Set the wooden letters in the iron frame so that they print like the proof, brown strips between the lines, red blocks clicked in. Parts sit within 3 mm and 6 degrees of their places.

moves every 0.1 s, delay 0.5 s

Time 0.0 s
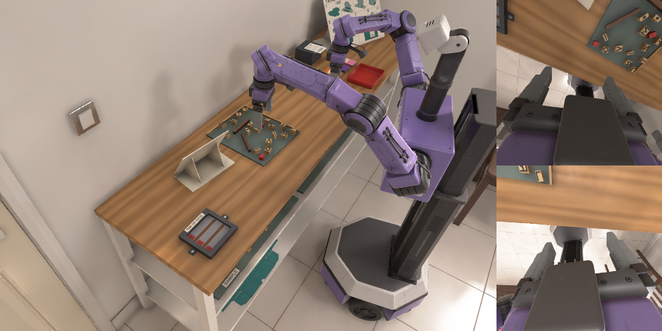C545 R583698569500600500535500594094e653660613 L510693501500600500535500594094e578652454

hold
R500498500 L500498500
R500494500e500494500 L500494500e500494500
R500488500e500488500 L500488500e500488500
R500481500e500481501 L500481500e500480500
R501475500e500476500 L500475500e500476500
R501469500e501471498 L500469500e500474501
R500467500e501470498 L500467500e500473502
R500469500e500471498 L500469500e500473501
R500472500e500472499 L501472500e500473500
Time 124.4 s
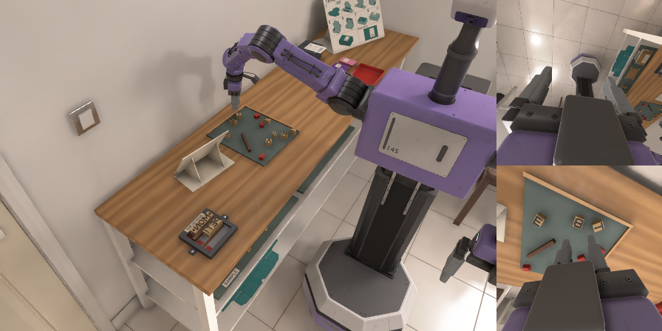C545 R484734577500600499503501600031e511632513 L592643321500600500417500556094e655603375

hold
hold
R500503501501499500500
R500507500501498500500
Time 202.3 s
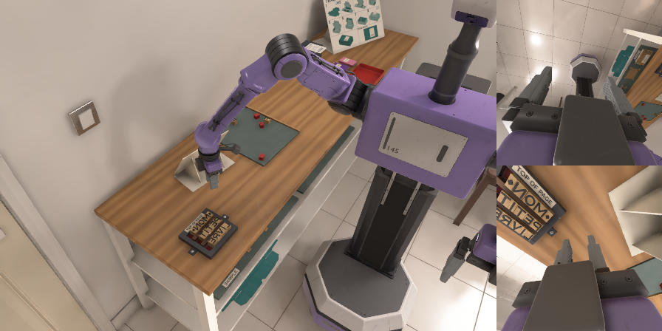C545 R468733466500600500463500593030e521614462 L592643321500600500417500556094e655603375

R561514560501528499500
R560519552501526500500
R555527543501523500500
R544528531501517500500
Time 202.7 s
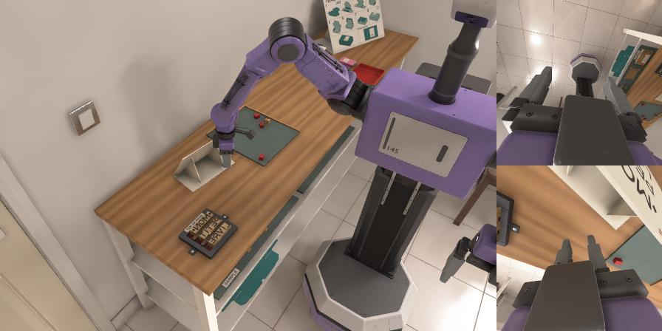C545 R480734491499600499494501600030e522609474 L592643321500600500417500556094e655603375

R529521520501511499500
R516511510
R507504504
R503501501500501500500
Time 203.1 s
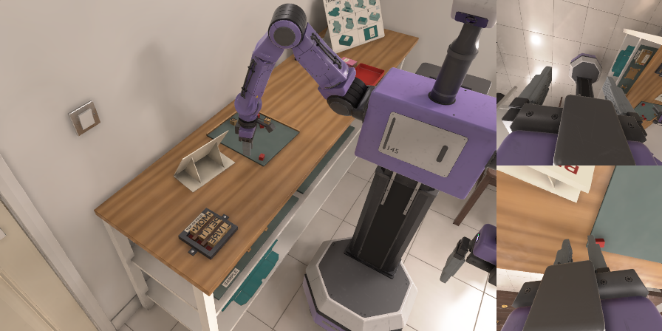C545 R500739511500600499526501597030e524606489 L592644321500600500417500556094e655603375

hold
hold
hold
R499504500
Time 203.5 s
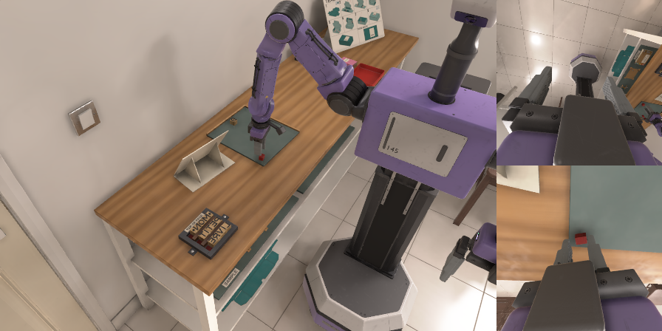C545 R509746518500600500538500593030e523609503 L592643321500600500417500556094e655603375

R499508500
R500513500
R500517500
R500516500
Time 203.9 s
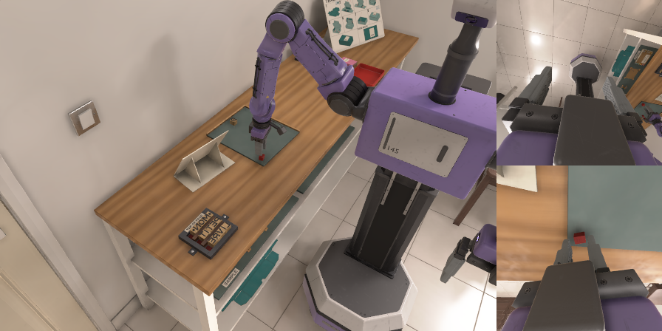C545 R510746518500600500538500592030e523609504 L593643321500600500417500556094e655603375

R499511500
R500506500
hold
hold
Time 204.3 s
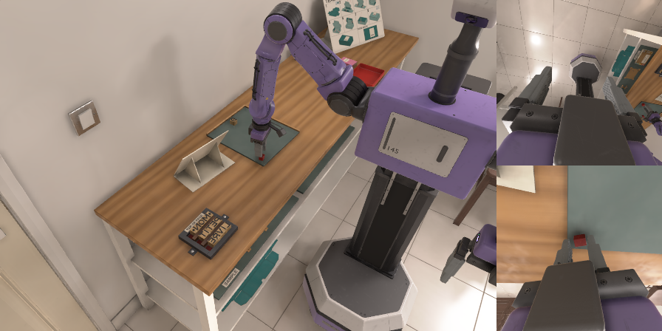C545 R510749518500600500538500592030e522611505 L592644321500600500417500556094e655603375

hold
R500500500501500500485
hold
hold
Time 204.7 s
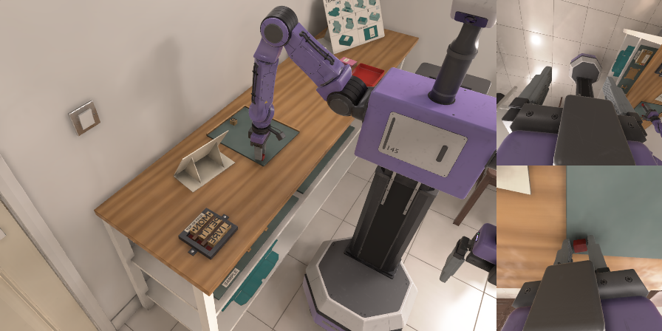C545 R509753518500600500538500592030e520615508 L592643321500600500417500556094e655603375

R500500500500500500500
hold
R500500500500500500504
hold
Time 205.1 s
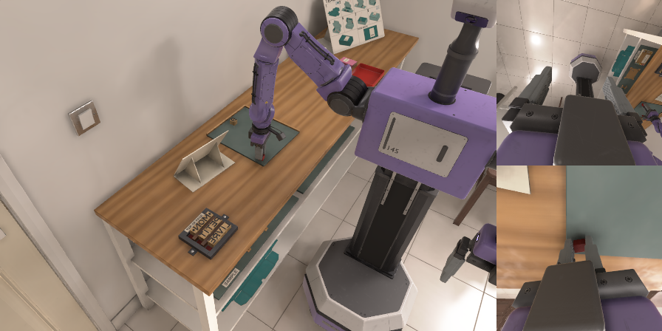C545 R510753518500600500538500592022e520615508 L592643321500600500417500556094e655603375

R500500500500500500500
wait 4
R500495500
R500489500
R499477499
R497468496500498500500
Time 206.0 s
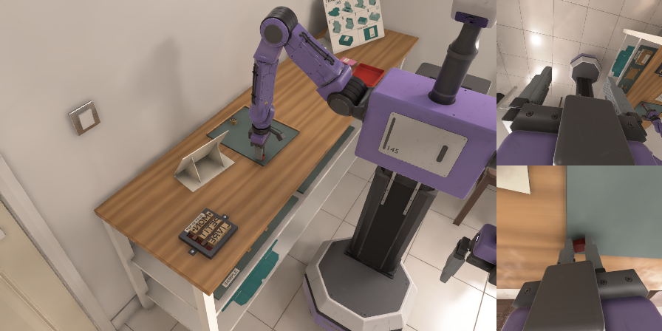C545 R510753518500600500538500592022e520615508 L592643321500600500417500556094e655603375

R490468488500494500500
R481475477500490500500
R469486463500484500500
R458494451500479500500
R452498441500475500500
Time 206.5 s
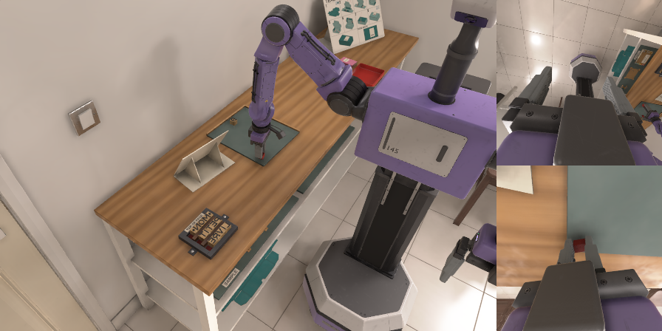C545 R509749518500600500538500592022e521612506 L592643321500600500417500556094e655603375

R450500436499473500500
R451500432499472500500e493514453
R452500431499471500500
R453499430499471500500
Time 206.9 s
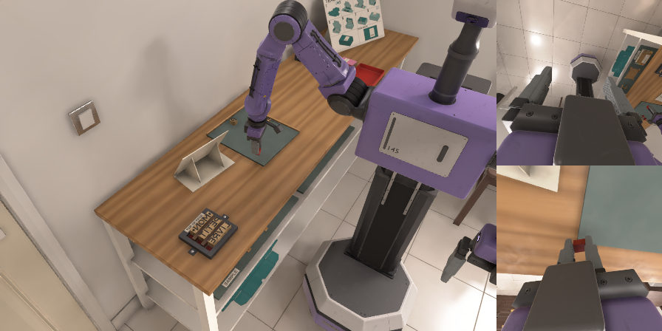C545 R504740512500600501529499596022e524606493 L593643321500600500417500556094e655603375

R454500429499472500500
R455499428499472500500
R457499428499472501500
R459499427499472501500
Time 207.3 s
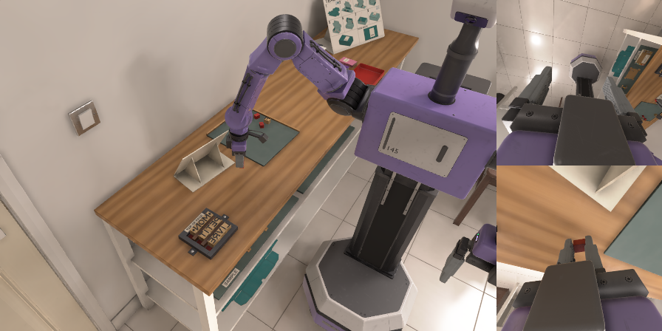C545 R488740491500600501499499600022e521609476 L592644321500600500417500556094e655603375

R460499427499472501500e494531472
R461500426500472501500
R464501427500473501500
R469508434499476501500
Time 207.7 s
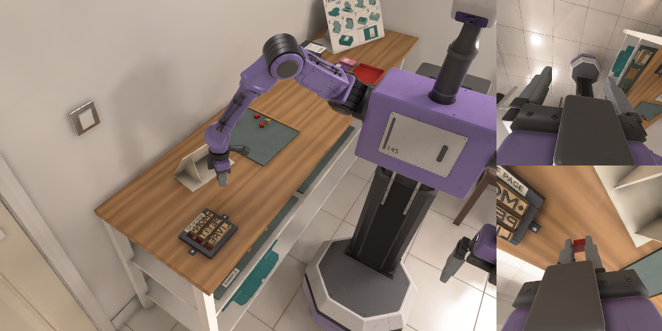C545 R472740468501600501467500594022e519616463 L592644321500600500417500556094e655603375

R474515445499480500500
R482515463499486500500
R489509478499491501500
R494503490499496501500
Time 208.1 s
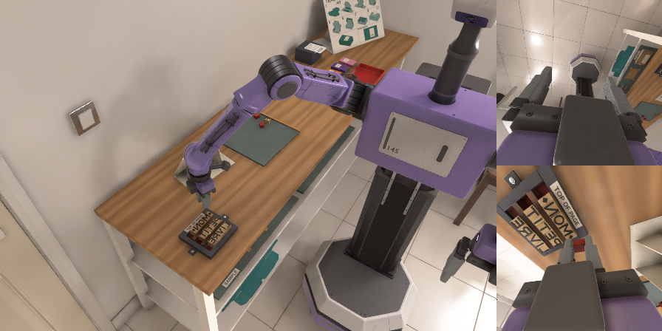C545 R459740443500600501438500578022e517626454 L593643321500600500417500556094e655603375

hold
hold
hold
hold
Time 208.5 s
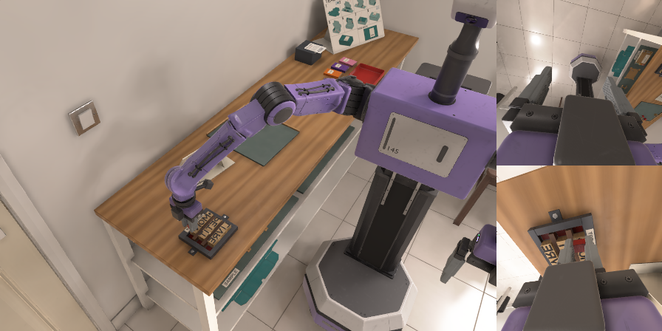C545 R450744423501600501420500561022e514641448 L592644321500600500417500556094e655603375

R500503501
R500505501
R500508501
R500509501
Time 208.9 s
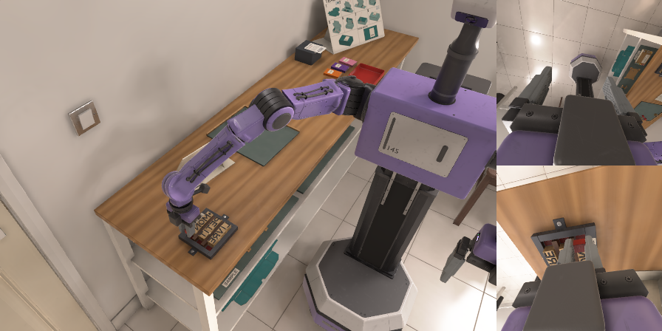C545 R449745421500600500418500558022e514644448 L593643321500600500417500556094e655603375

R500509501
R501508501
R502505502
R502504503
R502502503
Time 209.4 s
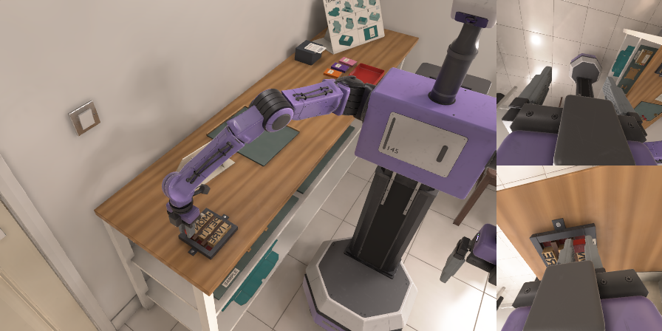C545 R449746421500600500418500558022e513645448 L592644321500600500417500556094e655603375

R501501502
R501502501
R500504500
R500507500
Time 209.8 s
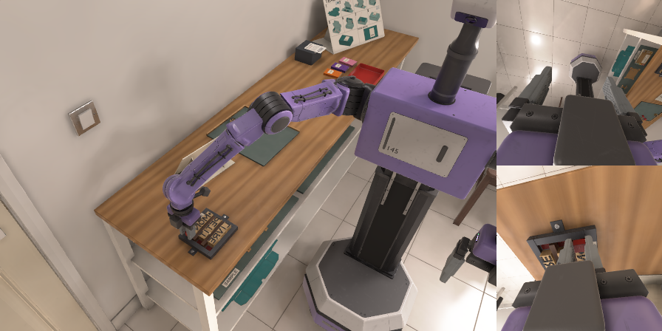C545 R449749421500600500418500558022e513646448 L592644321500600500417500556094e655603375

R500507500
R500506500
hold
hold
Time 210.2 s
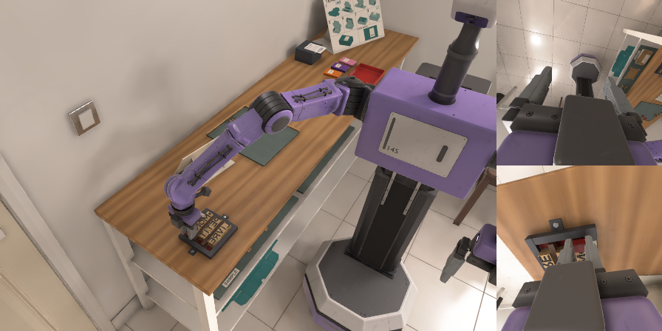C545 R449750422500600500418500558022e513646448 L592644321500600500417500556094e655603375

hold
hold
R500501500500500500510
R500501500500500500506
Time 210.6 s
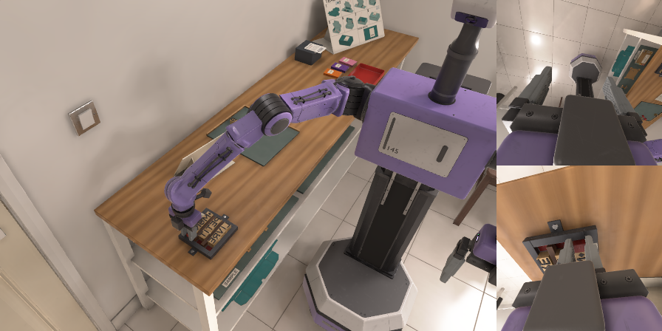C545 R449752422500600500418500558022e513648448 L592644321500600500417500556094e655603375

hold
hold
hold
hold
R500498500
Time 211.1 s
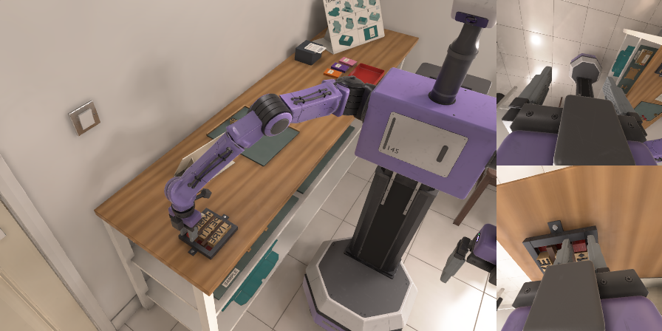C545 R449752422500600500418500558032e513648448 L593643321500600500417500556094e655603375

R500493500
R499490500
R499490499
R500493500
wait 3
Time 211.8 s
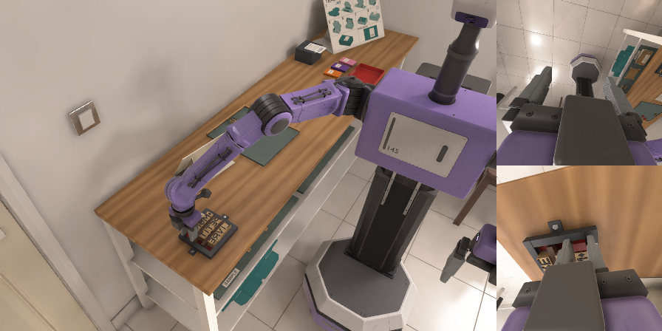C545 R449751422500600500418500558028e513648448 L592644321500600500417500556094e655603375

R500500500500500500479
hold
hold
hold
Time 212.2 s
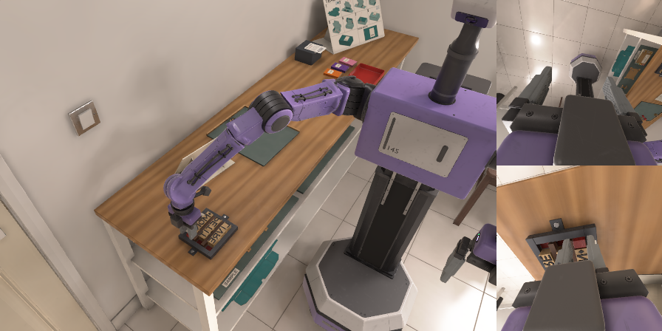C545 R449749422500600500418500558028e513646448 L593643321500600500417500556094e655603375

R500502500
R500506500
R500509500
R500510500
